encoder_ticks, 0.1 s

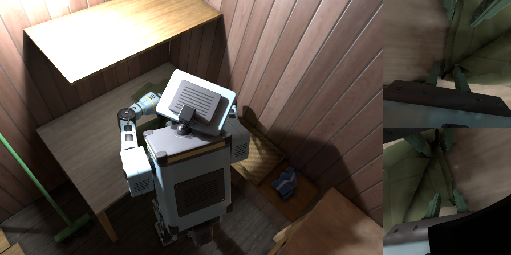R joints 96 33 -87 124 57 -80 79, 411 -53 29, 20 22 -96, 22 -96 -17, 32. L joints 109 -2 -96 66 85 -91 -98, 513 -33 24, -8 15 -99, -21 96 16, 32. Torso joints 387. Base. Camera -481 331 1446, 50 -30 -81, -38 -92 11
3140,2419,1054,3453,2701,1142,2949,32,3289,2021,954,2797,3014,1017,927,32,387,0,0,2048

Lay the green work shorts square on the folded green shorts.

3150,2426,1047,3454,2702,1119,2940,32,3284,2013,965,2786,3008,1038,923,32,387,0,0,2048
